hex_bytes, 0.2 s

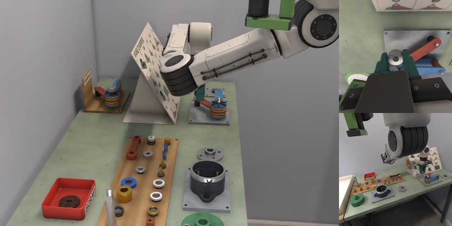R 106 641 1474, 0 100 0, -9 0 100, 32. Base. Camera 1603, 0 44 90, 100 0 0

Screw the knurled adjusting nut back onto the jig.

6BE7E56E37F88024D0FFF800800800
